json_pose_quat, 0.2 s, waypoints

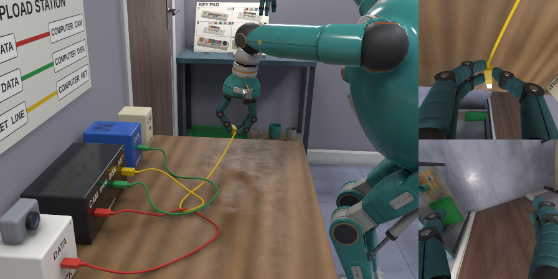R 527 -341 299, 0 0 -100, 0 100 0, 126, tips 0 -75 146, 12 74 147, -12 74 147. L 383 443 84, 16 -8 -98, 89 45 11, 6, tips 0 13 145, 12 -10 146, -12 -11 146. Base. Camera 38 1422 474, 36 -85 -38, -92 -39 1
{"right": {"position": [0.527, -0.341, 0.299], "rotation": [0.000, 0.000, -1.000, 0.000], "gripper": 0.126, "thumb": [0.000, -0.075, 0.146], "index": [0.012, 0.074, 0.147], "middle": [-0.012, 0.074, 0.147]}, "left": {"position": [0.383, 0.443, 0.084], "rotation": [0.092, 0.524, 0.847, 0.007], "gripper": 0.006, "thumb": [0.000, 0.013, 0.145], "index": [0.012, -0.010, 0.146], "middle": [-0.012, -0.011, 0.146]}, "base": [0.000, 0.000, 0.000]}

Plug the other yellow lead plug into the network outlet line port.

{"left": {"position": [0.399, 0.438, 0.091], "rotation": [0.116, 0.400, 0.904, 0.095], "gripper": 0.000, "thumb": [0.000, -0.002, 0.138], "index": [0.012, 0.002, 0.141], "middle": [-0.012, 0.001, 0.141]}}
